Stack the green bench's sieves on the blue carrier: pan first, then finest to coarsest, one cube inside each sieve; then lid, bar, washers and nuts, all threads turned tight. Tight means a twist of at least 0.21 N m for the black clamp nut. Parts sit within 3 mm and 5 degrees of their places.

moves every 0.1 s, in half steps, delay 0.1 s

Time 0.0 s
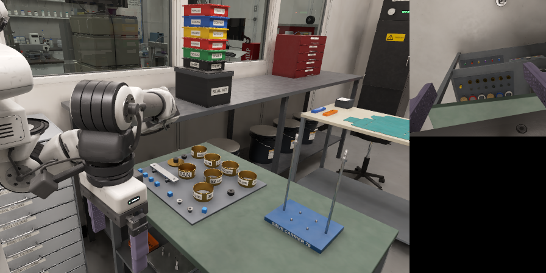C522 R467583335500600499426501567110e469551422

hold
R500494500
R500480500e500482500
R500464500e500464500
R500452500e500452500
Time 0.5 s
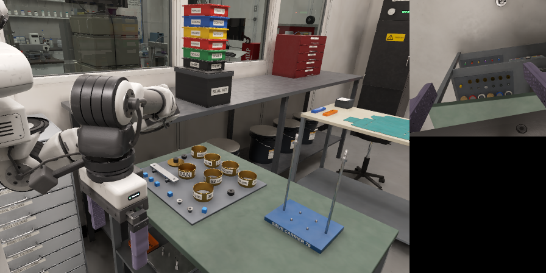C522 R467580335500600499426501567110e469549422

R500454500e500454500
R500462500e501458501
R500478500e501474501
hold
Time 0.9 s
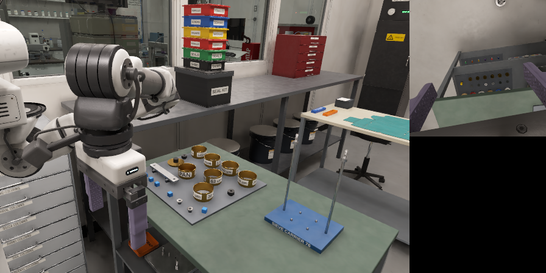C522 R467571335500600499426501568110e469540422

hold
hold
hold
hold
B501498500
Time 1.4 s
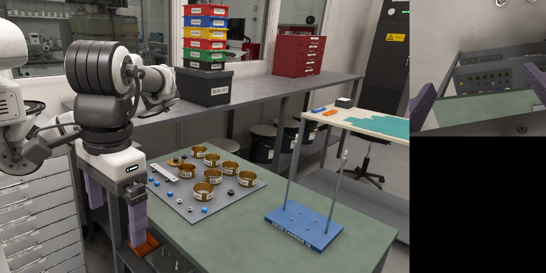C522 R467571335500600499426501567110e469539422

B502494500
B504487500
B507480500
B509474500
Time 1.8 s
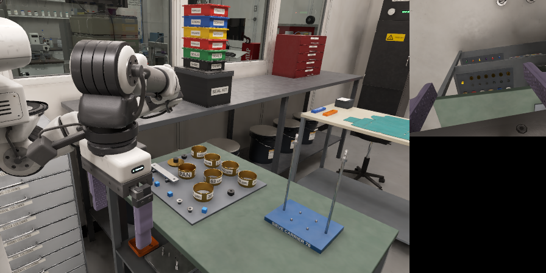C522 R470571334500600499426501567110e472539421

B511469500
B512465500
B513461499
B514458499
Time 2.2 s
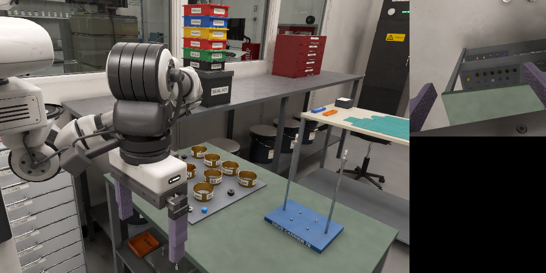C522 R483571328500600499426501567110e484539416

B515457500
B515457500
B514458500
B513460500
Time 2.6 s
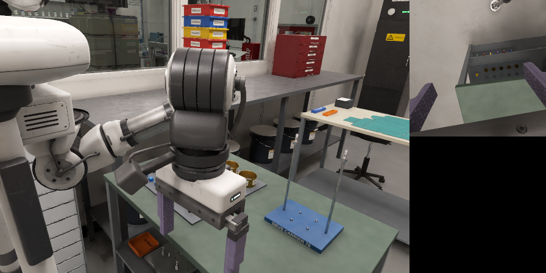C522 R500571321500600499426501568110e501539408

B513463500
B512467499
B510471499
B508476500
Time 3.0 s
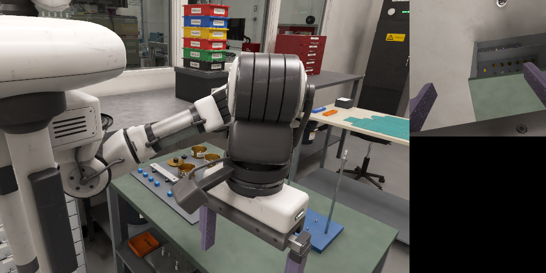C522 R515571314500600499426500568110e516539402

B506483500
B503490500
hold
hold
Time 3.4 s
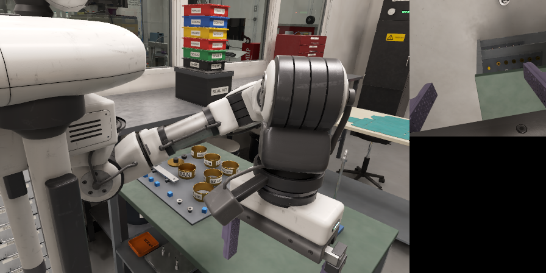C522 R521571311500600499426500568110e524539398

hold
hold
hold
hold
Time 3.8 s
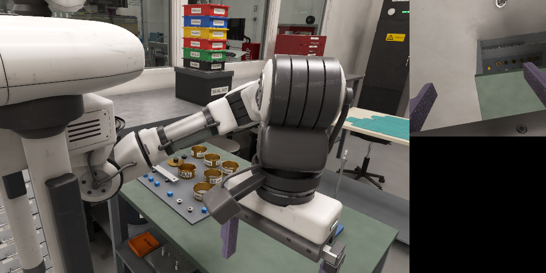C522 R521571311500600499426501568110e524539398

hold
R493500534500500500475
R487500569501500499500
R481500598
R479500608503502497500
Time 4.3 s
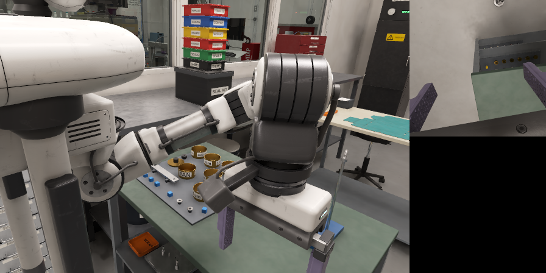C522 R519571318500600499426501568110e522539404

R477502615e445496609
R476502616504502499500e435496610
R474500618e421496609
R476500616503500500500e410498606
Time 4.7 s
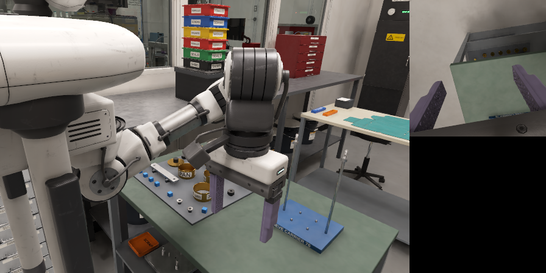C522 R515571341503600500427502568085e512540426

R477504615504500499500e391490603
R477510615e380496597
R476520613504502499500e375508588
R477528612504502499500e364512579
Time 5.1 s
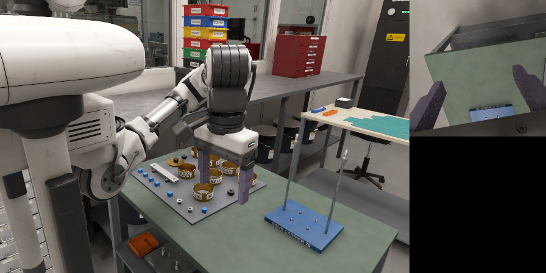C522 R509572365504600502427501569085e490540448

R477536609504502499500e354512565
R479540608504500499500e350516552
R479544605504500499500e345514537
R479544605503502497500e347522525
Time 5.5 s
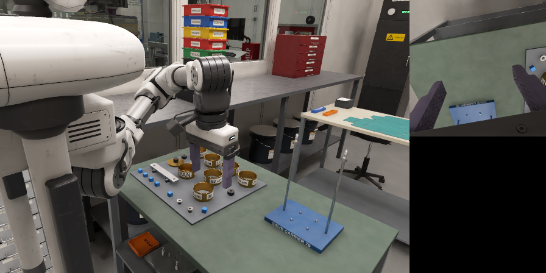C522 R504579388506600505428501570085e460544462

R479544605504502496500e351522511
R478544606e357524497
R479544605503502497500e369530489
R479544605504502496500e389550487
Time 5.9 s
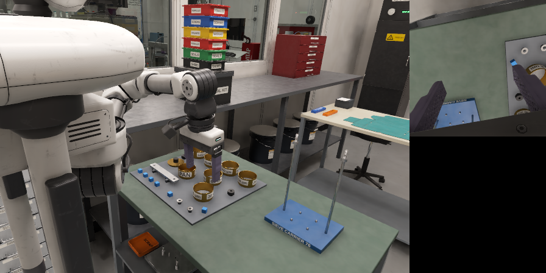C522 R500589410508599507429501570085e429549465

R480544607504502496500e398542479
R480544607504500496500e404530471
R480542607504500496500e418536472
R482542605504502496500e433550477
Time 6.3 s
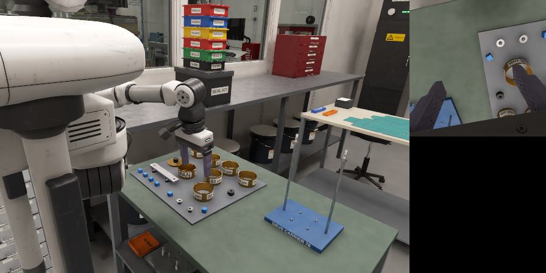C522 R495598433510599509430501571085e407557460

R483544607504502496500
R482544608504502496500
R482544608504500496500
R482544608504500496500
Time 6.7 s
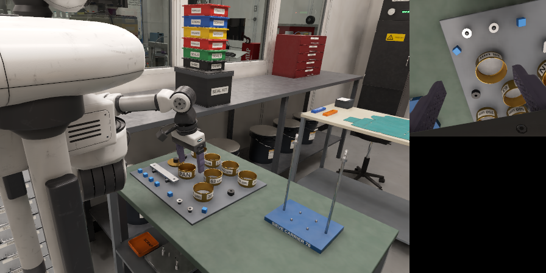C522 R490607455513598512431501572085e394568455

R482544608504500496500
R482542608504502496500
R482542608504502496500
R483544610504500496500
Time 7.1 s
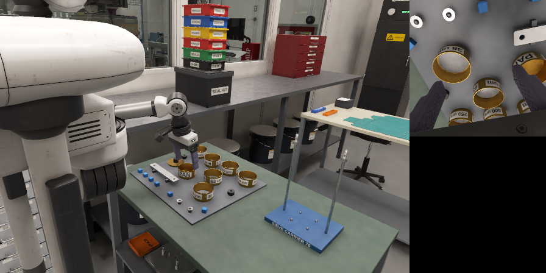C522 R485617477516598514431501573085e389575452

R483544607506500497500
R486544598506500497500
R495544575504500496500
R500540548
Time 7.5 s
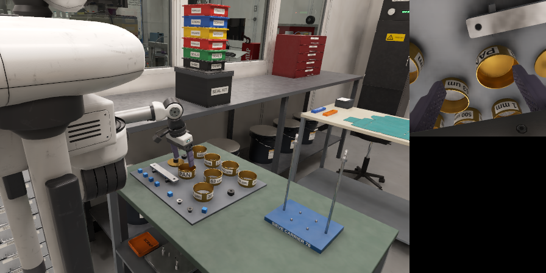C522 R481626498518597516432500573085e389581451

R504524523
hold
hold
hold
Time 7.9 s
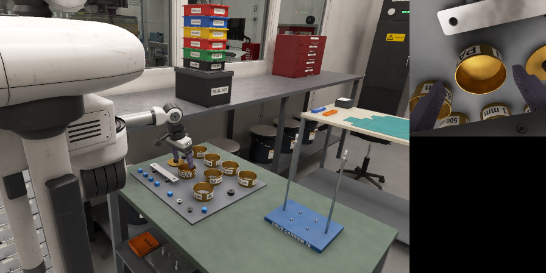C522 R480632505519597517432500573085e390583452

hold
R505514509
R508528515
R511540515500502500500
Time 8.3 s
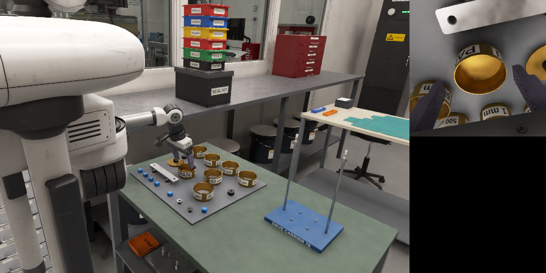C522 R481633506519597517432500573085e391584452

R511542512
R508536509e510524502
R505526506
hold
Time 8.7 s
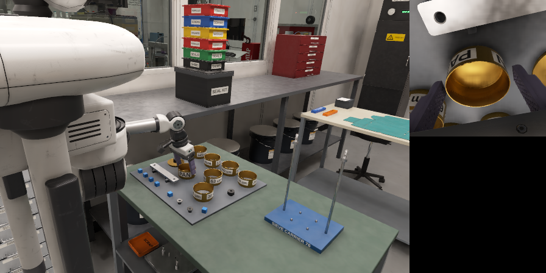C522 R483641508519597517432500574085e393588453

hold
R500500500
hold
R500500500500500500483
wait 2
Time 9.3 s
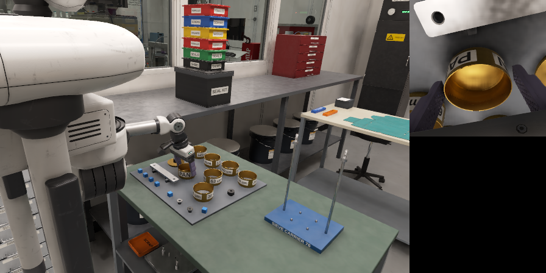C522 R483642508519597517432500574085e394589453

hold
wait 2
R500496500
R500474500
R501448499
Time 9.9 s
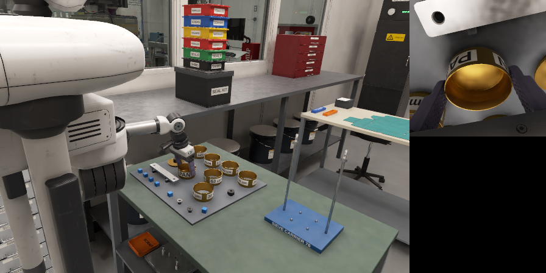C522 R483642508519597517432500574076e394589453

R506434495
R512438486
R529458469
R546478453
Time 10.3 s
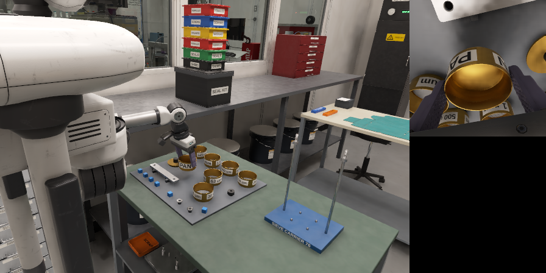C522 R484630507519597517432500574076e394582455

R563494435e533500519
R572498424e541506522
R578500419
R578500419
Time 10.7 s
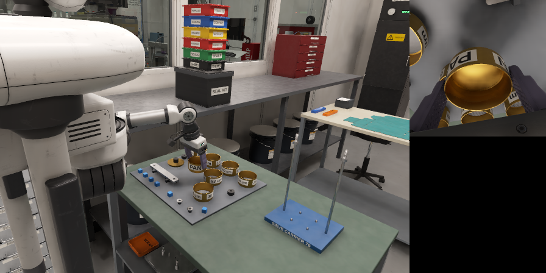C522 R496628495519597517432500574076e400581458

R578500419
R578500419e569498526
R578500419500500500500e577500525
R578500419e582500523
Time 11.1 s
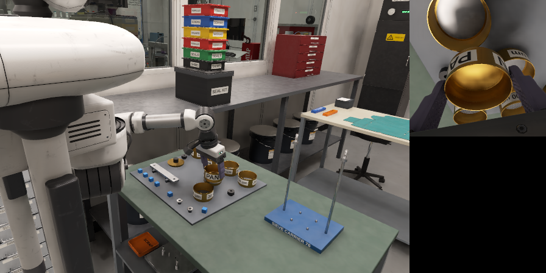C522 R513628478519597517432500573076e412580464

R578500419e590500519
R578500419
R579500421
R579498421
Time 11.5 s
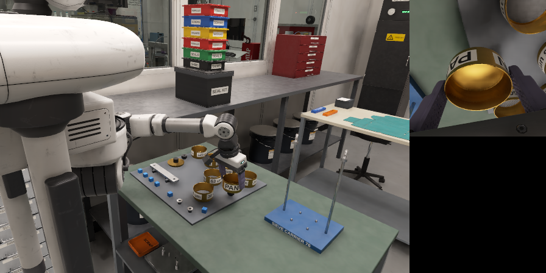C522 R530628462518597518432500573076e431580468

R579498421
R578498419e608500491
R579498421
R583498425
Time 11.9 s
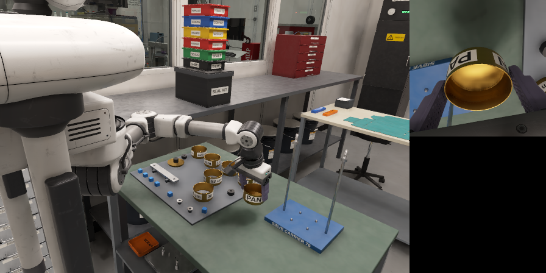C522 R547628445518597517432500573076e452579469

R589498431
R592500438
R591502458e591502464
R586504482500500497500
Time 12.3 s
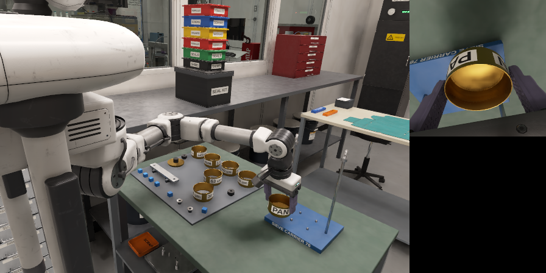C522 R565628430518597517432500573076e475577463

R576508510
R566510532
R549514537
R532518530501500499500
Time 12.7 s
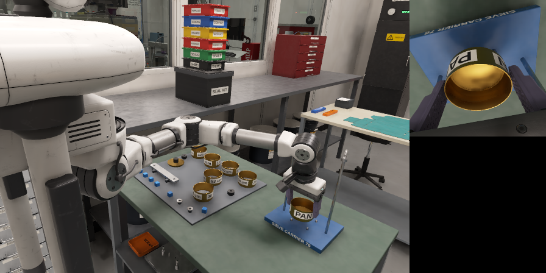C522 R581630431519597517432500573076e488578457

R516520521
R505520509
R501512504
hold
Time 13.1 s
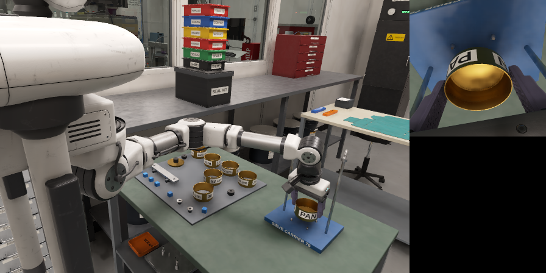C522 R585634435519597518432500573076e490579456

hold
hold
R499500499
R499504499
R497508500499500501500
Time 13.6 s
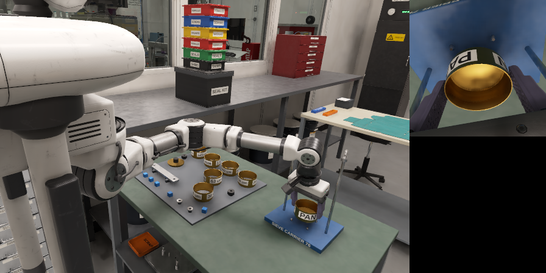C522 R585634435519597518432500573076e489580456

R497510500
R497512500
R497512500
R497510500
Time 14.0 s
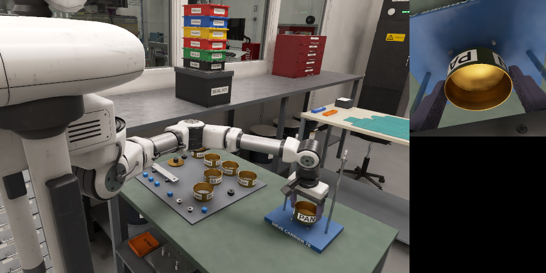C522 R585637435518597517432500573076e489581456

R499510499
R500510500
R500510500
R500506500
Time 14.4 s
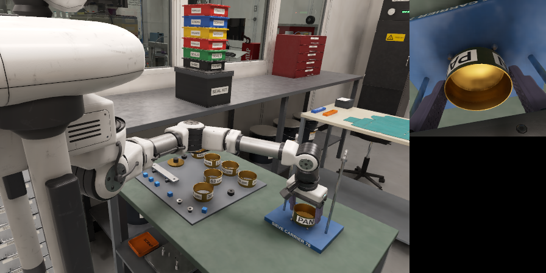C522 R585639435518597517432500573076e489582456

hold
hold
R500502500500500500510
R500502500499500501508
hold
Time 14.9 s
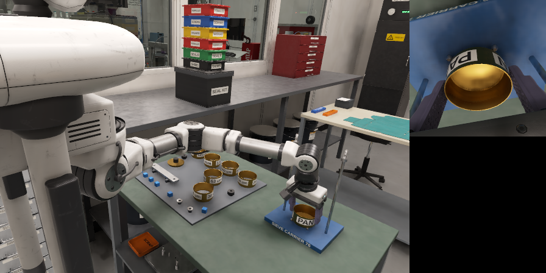C522 R585640435518597517432500573076e489582456

R500502500500500500500
hold
R500500500
R497498497
